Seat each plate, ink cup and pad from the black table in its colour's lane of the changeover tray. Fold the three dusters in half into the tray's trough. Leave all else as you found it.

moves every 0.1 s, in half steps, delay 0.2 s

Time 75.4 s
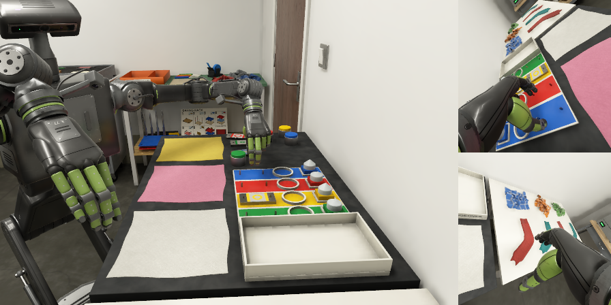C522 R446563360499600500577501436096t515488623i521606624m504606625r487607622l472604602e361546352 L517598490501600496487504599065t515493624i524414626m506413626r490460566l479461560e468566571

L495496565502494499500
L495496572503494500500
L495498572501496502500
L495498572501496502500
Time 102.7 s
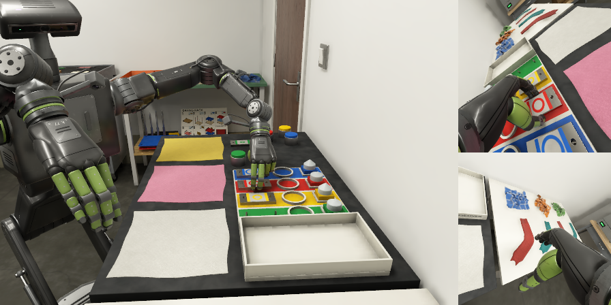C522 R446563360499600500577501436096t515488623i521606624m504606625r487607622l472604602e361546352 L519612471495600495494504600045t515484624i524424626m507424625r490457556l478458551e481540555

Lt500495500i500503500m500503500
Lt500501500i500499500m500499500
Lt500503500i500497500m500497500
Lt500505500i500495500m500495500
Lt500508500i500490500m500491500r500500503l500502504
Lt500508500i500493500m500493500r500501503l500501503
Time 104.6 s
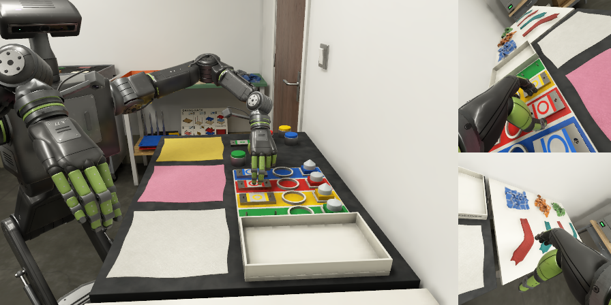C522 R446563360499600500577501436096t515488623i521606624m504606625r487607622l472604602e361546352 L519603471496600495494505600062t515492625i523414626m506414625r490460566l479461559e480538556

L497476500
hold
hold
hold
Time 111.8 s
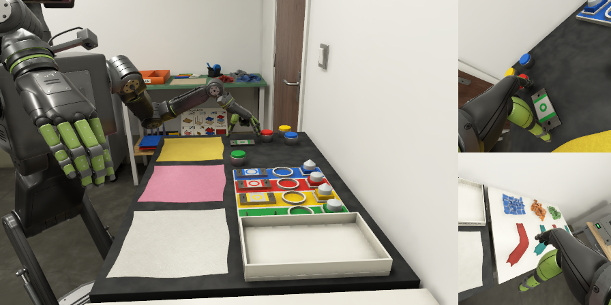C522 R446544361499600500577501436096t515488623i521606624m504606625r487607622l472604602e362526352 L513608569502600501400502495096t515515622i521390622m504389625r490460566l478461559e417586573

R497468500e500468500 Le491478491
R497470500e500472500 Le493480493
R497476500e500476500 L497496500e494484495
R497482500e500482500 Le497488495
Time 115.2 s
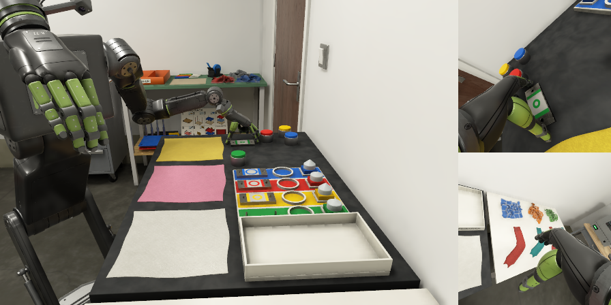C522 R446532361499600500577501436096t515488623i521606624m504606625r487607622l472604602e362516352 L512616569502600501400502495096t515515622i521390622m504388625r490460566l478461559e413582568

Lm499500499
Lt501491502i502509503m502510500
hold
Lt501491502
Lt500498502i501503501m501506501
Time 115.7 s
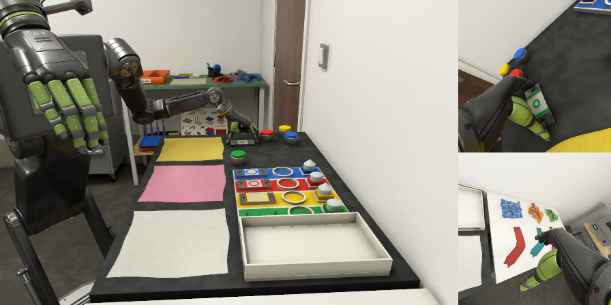C522 R446532361499600500577501436096t515488623i521606624m504606625r487607622l472604602e362516352 L513616569502600501400502495096t515510623i523395624m506394625r490460566l478461559e413582568

Lt500494503i500506502m500504501
L499498498t500485504i500510502m500508501r500500498l500500498
Lt500475504i499515503m500512501r500500497l501500497
Lt501474504m500513501
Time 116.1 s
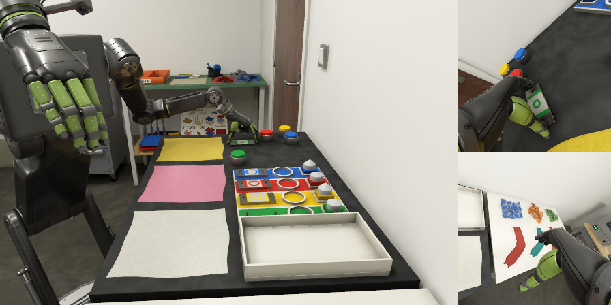C522 R446532361499600500577501436096t515488623i521606624m504606625r487607622l472604602e362516352 L513616569502600501400502495096t515509624i523396625m506396625r490460566l478461559e413582568

L497498500t501474503i500515503m500513501r500500497l501499497
Lr500500497
Ll501499498
Li499515503m500513501r500500497l500500498
hold
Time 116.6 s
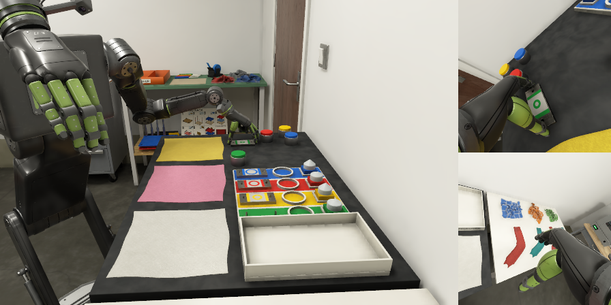C522 R446532361499600500577501436096t515488623i521606624m504606625r487607622l472604602e362516352 L513616569502600501400502495096t515508624i524397625m506397625r490460562l479460555e413582568

L497496500r500499497l500500498
L497492500
L497488500
L499482498t501476503r499499498l500499499
L499478498
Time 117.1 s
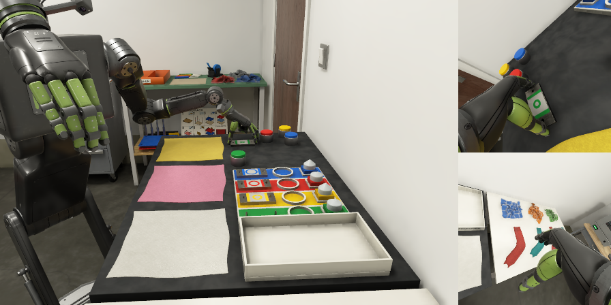C522 R446532361499600500577501436096t515488623i521606624m504606625r487607622l472604602e362516352 L513616569502600501400502495095t515507624i523397625m506397625r491459558l479460553e413581568

L497478500
L496488501t501483500i500510501m500508500r500498499l500499499
L498490501t500491498i500506499m500505499
L498492501t500493498m500504499
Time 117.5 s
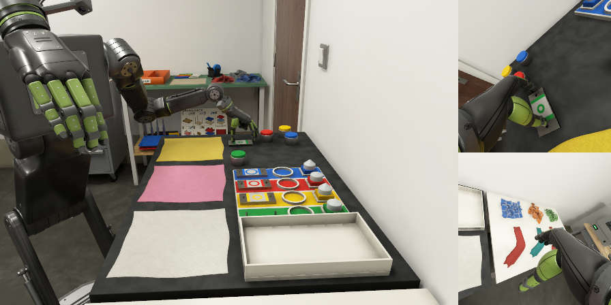C522 R446532360499600500577501436096t515488623i521606624m504606625r487607622l472604602e362516352 L513612569502600501400502495060t516485627i523411628m506409626r490459556l478459552e413580570

Lt499517498i501493498m500505500r500502510l501503509
Lt499507499i501496499m500505500
Lt499493499i501499499m500505500r500502509
Lt500500499i500502500m500505500l500500502
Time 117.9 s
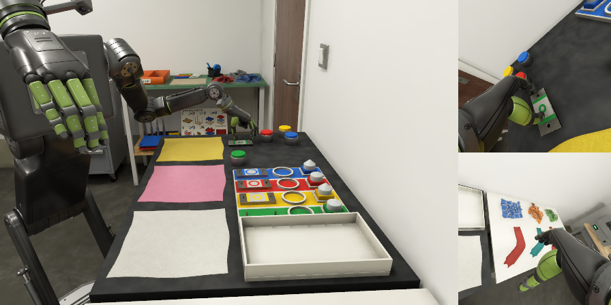C522 R446532361499600500577501436096t515488623i521606624m504606625r487607622l472604602e362516352 L513611569502600501400502495057t515485626i523412626m506415625r490459560l479460555e414580570

Lt500496499i500503500m500505500
Lt500495500i500504500m500505500
Lt500497500i500503500m500505500
Lt500497500i500503500m500505500
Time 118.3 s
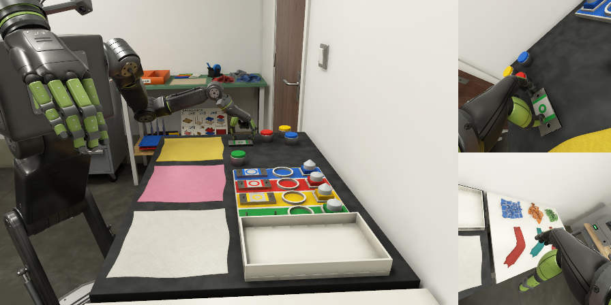C522 R446532361499600500577501436096t515488623i521606624m504606625r487607622l472604602e362516352 L513611569502600501400502495052t515483625i524413626m506420625r490460566l479461560e414580570

Lt500496500i500504500m500505500
Lm500505500
Li500504500m500505500
Lt500495500i500505500m500505500
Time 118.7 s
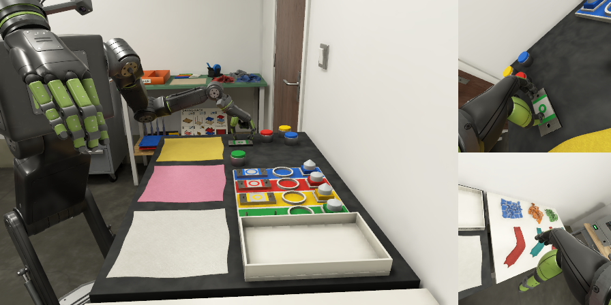C522 R446532361499600500577501436096t515488623i521606624m504606625r487607622l472604602e362516352 L513611569502600501400502495040t515477625i524418626m506427625r490460566l479461560e414580570

Lt500495500i500505500m500505500
Lt500495500i500506500m500505500
Lt500495500i500506500m500505500
Lt500495500i500506500m500505500
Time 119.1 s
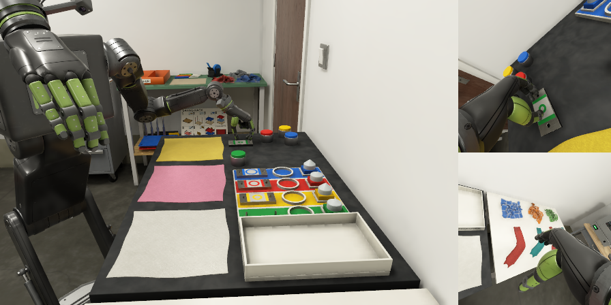C522 R446532361499600500577501436096t515488623i521606624m504606625r487607622l472604602e362516352 L513611569502600501400502495028t515471625i524424626m506433625r490460566l479461560e414580570

Lt500495500i500507500m500505500
Lt500495500i500507500m500505500
Lt500495500i500507500m500505500
Lt500495500i500507500m500505500
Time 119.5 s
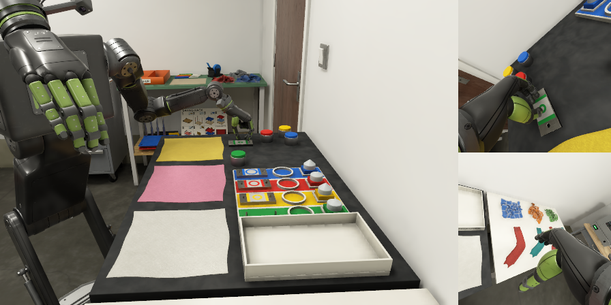C522 R446532361499600500577501436096t515488623i521606624m504606625r487607622l472604602e362516352 L513611569502600501400502495015t515466625i524432626m506439626r490460566l479461560e414580570

Lt500494500i500507500m500505500
Lt500498500i499502500
Lt500504498i498495500m499509495
Lt501504498i499490502m499509495
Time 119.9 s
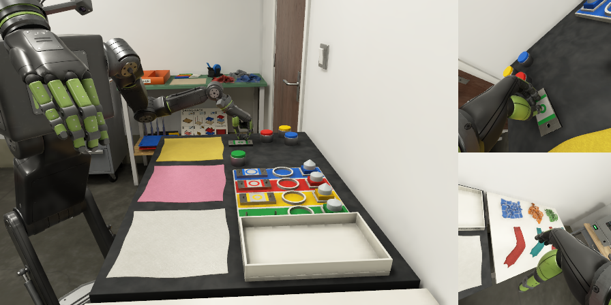C522 R446532361499600500577501436096t515488623i521606624m504606625r487607622l472604602e362516352 L513611569502600501400502495002t515460625i524440626m506445626r490460566l479461560e414580570

Lt500505499i498490502m499509495
Lt499511500i498490501m500508494
Lt498510501i498490501m500508494
Li499490501m500508494
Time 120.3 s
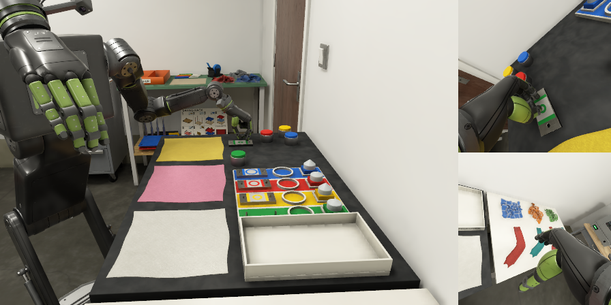C522 R446532361499600500577501436096t515488623i521606624m504606625r487607622l472604602e362516352 L513611569502600501400502495006t516463623i522431628m505454621r490460566l479461560e414580570

Li500490500m500507493
Li500490499m500506494
Li500490499
Li500490499m500503496
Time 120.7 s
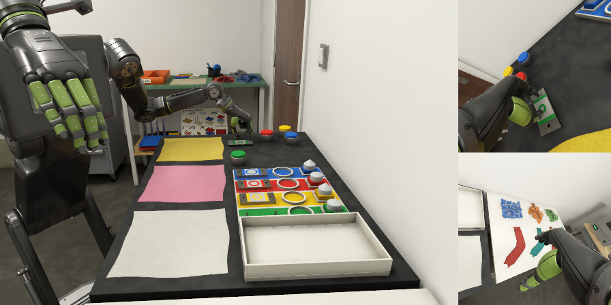C522 R446532361499600500577501436096t515488623i521606624m504606625r487607622l472604602e362516352 L513611569502600501400502495017t514473624i520419629m505464614r490460566l479461560e414580570

Li501490498
Li501491499m500502497
Lm500502497
L497496500500506500500m500501497
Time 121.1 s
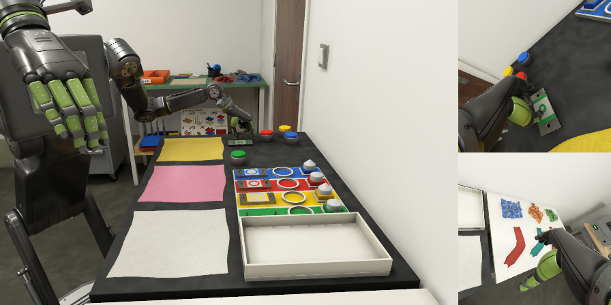C522 R446532361499600500577501436096t515488623i521606624m504606625r487607622l472604602e362516352 L513611569502600501400502495022t514474624i520407627m505467609r490460566l479461560e414580570

L498496501500514500500i500497499m500501497
L497496502500522500500m500501497
L497496502499528498500m501501497
L497496502499532498500m501501497
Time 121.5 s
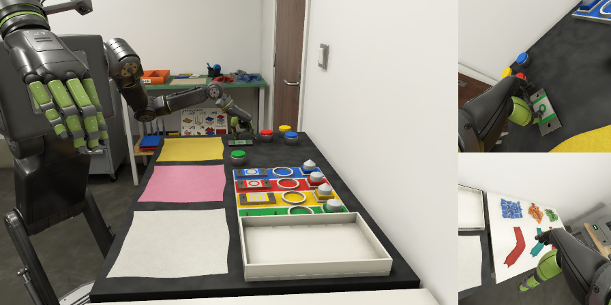C522 R446532361499600500577501436096t515488623i521606624m504606625r487607622l472604602e362516352 L513611569502600501400502502025t514474624i521400626m505468606r490460566l479461560e414578571

L495494503500534500500m500501497
L495494503500536500500m500501497
L497496502500536500500m500501497
L497496502498534501500m500501497
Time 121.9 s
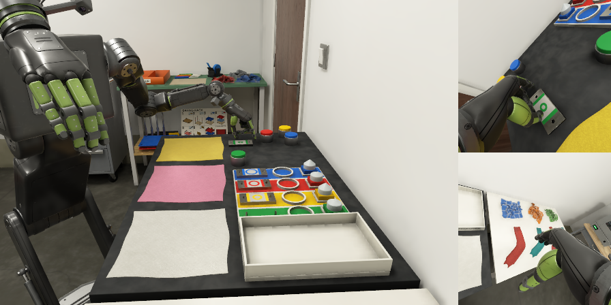C522 R446532361499600500577501436096t515488623i521606624m504606625r487607622l472604602e362516352 L512610570503600500403502523026t514474624i521398625m506469603r490460566l479461560e414575574

L497496502498534501500m500501497
L497494502499536498500m500501497
L495494503499536498500m500501497
L495494503500534500500m500501497
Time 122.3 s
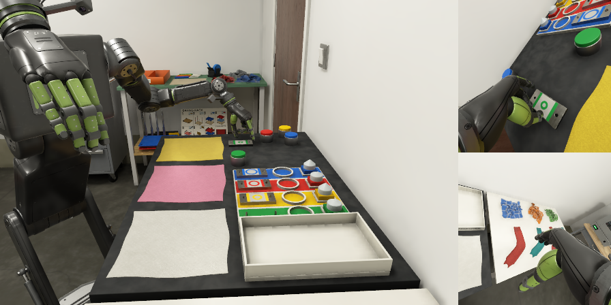C522 R446532361499600500577501436096t515488623i521606624m504606625r487607622l472604602e362516352 L512610570502600499414502551025t514474624i521398625m505469600r490460566l479461560e418571578

L497496502500534500500m500501497
L497496502500536500500m500500497
L497496502500536500500m500500497
L497496502500534500500m500500497
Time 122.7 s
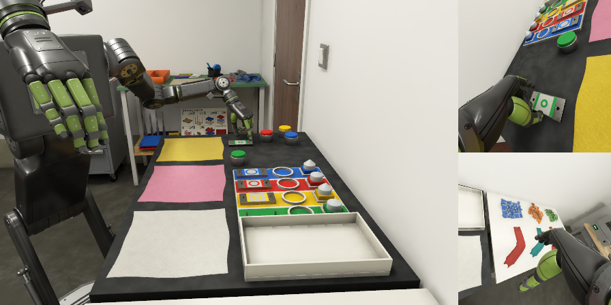C522 R446532361499600500577501436096t515488623i521606624m504606625r487607622l472604602e362516352 L512609571502600498431503572025t514474624i521398625m505470597r490460566l479461560e424568579

L497494502500534500500m500501496
L497494502498536501500
L497496502498536501500m500500497
L495496503500534500500m500500497
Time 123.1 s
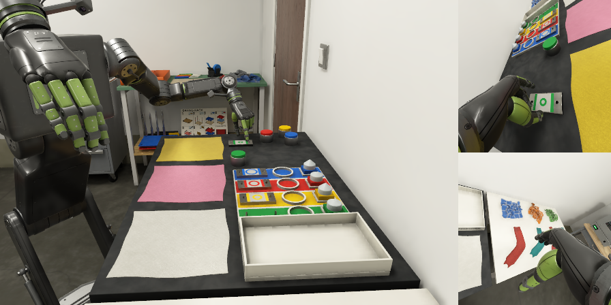C522 R446532361499600500577501436096t515488623i521606624m504606625r487607622l472604602e361516352 L511609571502600497452503588025t514474624i521398625m505470593r490460566l479461560e431565580

L495494503500534500500m500500497
L497498502500532500500m500500497
L497506502500526500500m500500497
L497514502500516500500m500499497
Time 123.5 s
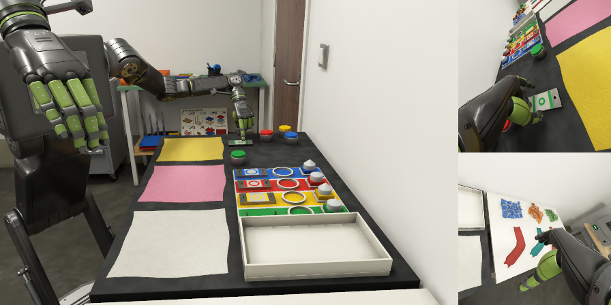C522 R446532361499600500577501436096t515488623i521606624m504606625r487607622l472604602e361516352 L511609572501600497474503596025t514474624i521398625m505470590r490460566l479461560e436562580

L498520501m500499497
L497516500m500499497
L497506500m500499497
Lm500499497
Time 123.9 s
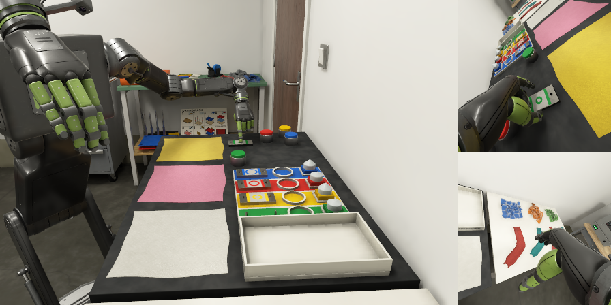C522 R446532361499600500577501436096t515488623i521606624m504606625r487607622l472604602e361516352 L511612572501600497487503599025t514474624i521398625m505469586r490460566l479461560e440561579

Lm500499497
Lm500499497
Lm500499497
Lm500499497
hold
L496498501m500499498
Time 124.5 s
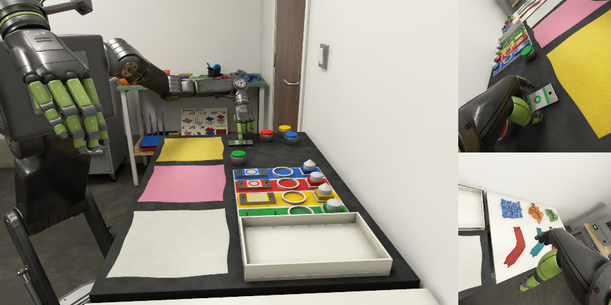C522 R446532361499600500577501436096t515488623i521606624m504606625r487607622l472604602e361516352 L511613572501600497487503599026t514474624i521398625m505467580r490460566l479461560e440561579

hold
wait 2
L498498501
L501500502
L500500500
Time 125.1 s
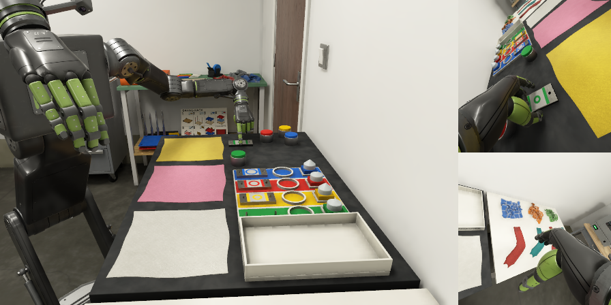C522 R446532361499600500577501436096t515488623i521606624m504606625r487607622l472604602e361516352 L511613573501600497487503599027t514474624i521398625m505466578r490460566l479461560e440561579

L497502500
L497502500
L497502500
L497502500
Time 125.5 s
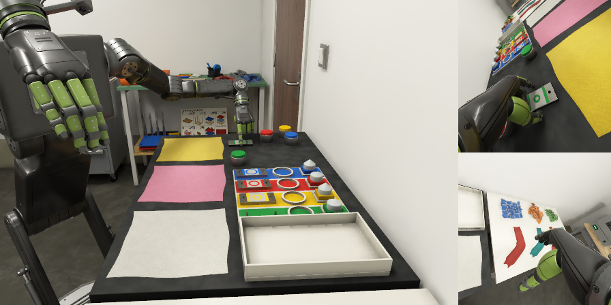C522 R446532361499600500577501436096t515488623i521606624m504606625r487607622l472604602e361516352 L511614573501600497487503599027t514474624i521398625m505466578r490460566l479461560e440561579

L497502500
L498502501
L498502501
L497502500
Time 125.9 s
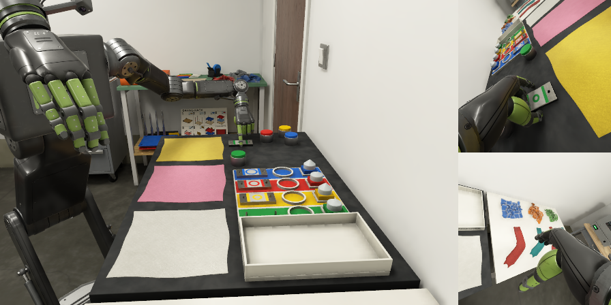C522 R446532361499600500577501436096t515488623i521606624m504606625r487607622l472604602e361516352 L511615573501600497486503599027t514474624i521398625m505466578r490460566l479461560e441562578

L497498500
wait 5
Lt498513500
Lt498514500i500510502
Lt500501500
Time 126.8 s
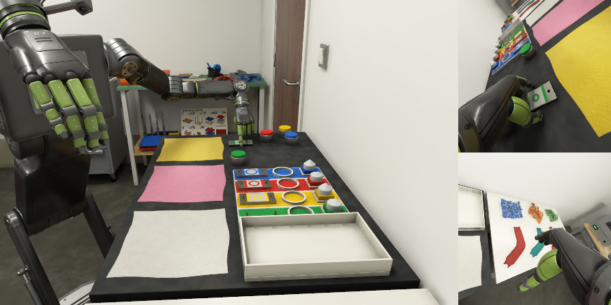C522 R446532361499600500577501436096t515488623i521606624m504606625r487607622l472604602e361516352 L511615573501600497487503599027t514473624i521398625m505466578r490460566l479461560e441562578

Lt502486500i500510502
Lt502484500i501510501
L496498501i501510501
Lt500500501
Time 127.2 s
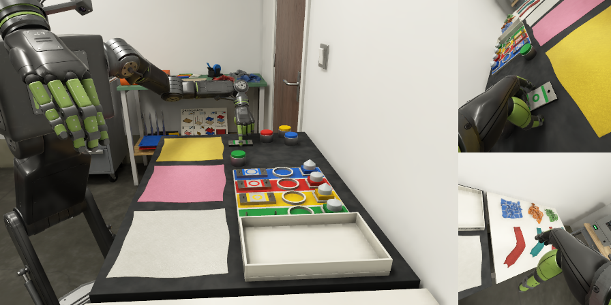C522 R446532361499600500577501436096t515488623i521606624m504606625r487607622l472604602e361516352 L511615573501600497487503599029t513479625i521405627m505466578r490460566l479461560e441562578

Lt499504501i500508501
Lt500505501
Lt500505501i500505501
hold
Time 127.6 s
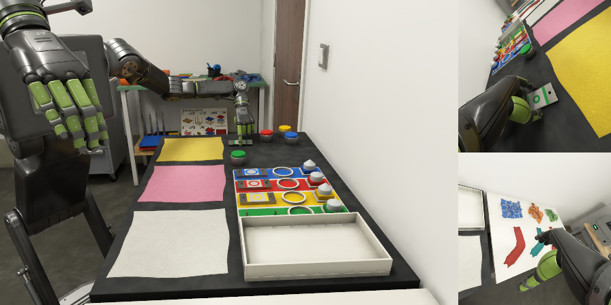C522 R446533360499600500577501436096t515488623i521606624m504606625r487607622l472604602e361516352 L511615573501600497487503599018t514471625i522410627m505466578r490460566l479461560e441562578

Lt500504500i499502500
Lt500505500
Lt500505501
Lt500505501i500502500
Lt500505501
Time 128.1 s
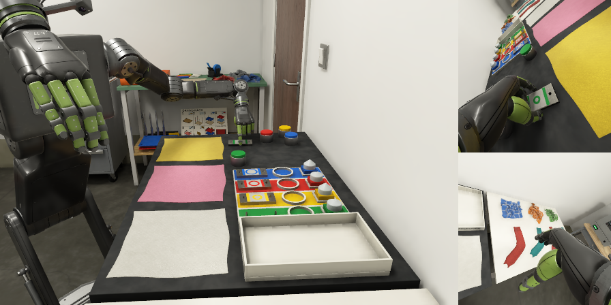C522 R446532361499600500577501436096t515488623i521606624m504606625r487607622l472604602e362516352 L511615573501600497487503599021t514474626i522410627m505466578r490460566l479461560e441562578

Lt501506500
Lt500499500i500502501m500500496
Lt500499500i500503501m500501494
Lt500499500m500501494
Li499499500m500500495
Li499497500m500499497
